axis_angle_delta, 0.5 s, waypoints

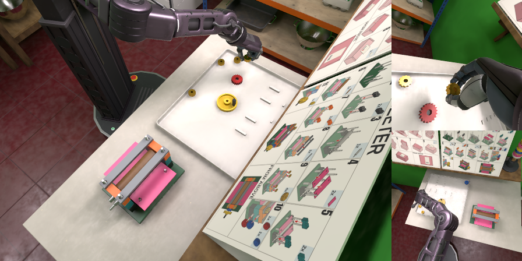R 602 -136 110, 0 0 -100, 91 41 0, 20, tips 13 23 104, 20 55 105, 5 55 105, -9 34 48, -18 34 43. Base. Camera 602 -804 802, -14 46 -88, 98 21 -4

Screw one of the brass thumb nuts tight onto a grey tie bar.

position: -0.6 -2.6 3.2; rotation: -0.01 0.01 1.00 21.5; gripper: 0.5; thumb: 0.0 1.6 -0.5; index: -0.1 -1.0 -0.3; middle: 0.0 -0.8 -0.3; ring: 0.0 0.0 0.0; little: 0.0 0.1 0.0
base: 0.0 0.0 0.0
